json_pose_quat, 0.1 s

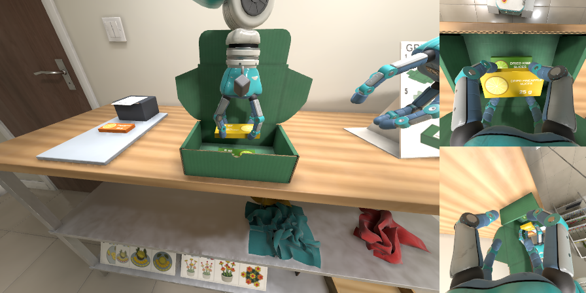R 470 -194 154, 11 59 -80, -29 79 54, 64, tips 0 -39 123, 38 0 123, 0 38 123, -38 0 123. L 480 43 91, 0 1 -100, -77 64 1, 72, tips 0 42 123, 41 0 123, 0 -43 123, -42 0 123. Base. Head 12 32. Camera 164 18 235, 83 18 -53, 21 -98 0
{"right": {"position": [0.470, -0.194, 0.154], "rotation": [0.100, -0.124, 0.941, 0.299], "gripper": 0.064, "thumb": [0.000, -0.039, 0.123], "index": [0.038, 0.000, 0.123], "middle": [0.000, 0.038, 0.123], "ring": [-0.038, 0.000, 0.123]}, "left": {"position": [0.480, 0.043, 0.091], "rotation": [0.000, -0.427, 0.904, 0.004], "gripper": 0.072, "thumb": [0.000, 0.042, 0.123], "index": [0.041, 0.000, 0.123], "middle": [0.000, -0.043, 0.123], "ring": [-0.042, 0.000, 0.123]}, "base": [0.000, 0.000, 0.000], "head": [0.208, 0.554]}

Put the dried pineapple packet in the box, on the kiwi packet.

{"right": {"position": [0.470, -0.193, 0.154], "index": [0.039, 0.000, 0.123], "middle": [0.000, 0.039, 0.123], "ring": [-0.039, 0.000, 0.123]}, "left": {"position": [0.481, 0.040, 0.051], "rotation": [0.001, -0.427, 0.904, 0.001], "gripper": 0.057, "thumb": [0.000, 0.031, 0.121], "index": [0.026, 0.002, 0.120], "middle": [0.000, -0.026, 0.119], "ring": [-0.026, 0.002, 0.120]}}
